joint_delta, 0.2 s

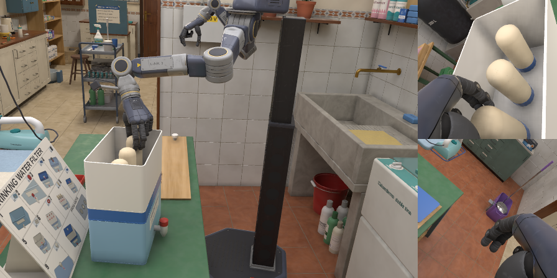R joints 83 59 -48 118 76 -101 -3, 387 -336 475, 0 0 -100, 94 33 0, 53, tips 15 13 124, 24 81 126, 7 81 125, -10 40 66, -21 39 59. L joints 78 72 -90 66 42 -102 121, 357 623 286, 0 0 -100, 67 -74 0, 43, tips 16 -19 124, 24 -76 125, 6 -77 125, -10 -40 63, -21 -39 56. Torso joints 821. Base. Camera -23 1652 740, 13 -92 -37, -98 -16 6

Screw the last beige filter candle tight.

R499501500500500500500499t500500500i501500500m500500500r500500500l500500500 L591516438627468627341485t500484497i499509499m500510498r500500498l500499499
